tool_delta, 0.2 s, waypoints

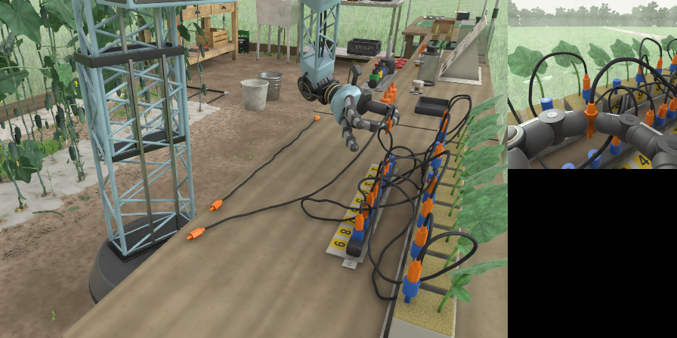R 329 350 931, 53 14 -84, -85 5 -53, 5, tips 0 -17 158, 30 103 172, 0 12 161, -30 106 171. Base. Camera 495, 0 45 89, 100 -1 0

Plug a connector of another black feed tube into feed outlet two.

R476505526507510494495t500516490i500499501m500473482r500496502 B500500500
